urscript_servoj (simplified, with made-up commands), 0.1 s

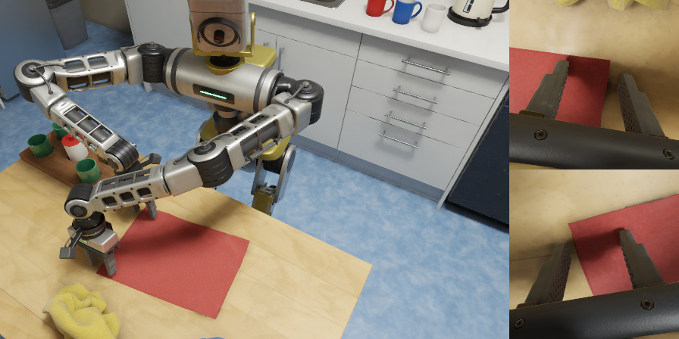R joints 101 39 -117 124 -93 64 -97, 338 -118 822, 0 7 -100, 0 100 7, 50. L joints 88 -20 -108 39 -88 76 -124, 523 -115 822, 17 6 -98, -7 -99 -8, 50. Torso joints 346. Base. Camera 832 422 1691, -64 -27 -72, -40 92 1
right: servoj([1.7633, 0.6862, -2.0487, 2.1659, -1.6316, 1.1208, -1.6880])
right: rq_move(140)
left: servoj([1.5366, -0.3508, -1.8829, 0.6853, -1.5403, 1.3246, -2.1581])
left: rq_move(140)
set_torso([0.346])
set_base([0.000, 0.000, 0.0000])

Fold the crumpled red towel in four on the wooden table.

right: servoj([1.7555, 0.6812, -2.0513, 2.1627, -1.6392, 1.1167, -1.6833])
left: servoj([1.5291, -0.3543, -1.8858, 0.6741, -1.5423, 1.3203, -2.1640])
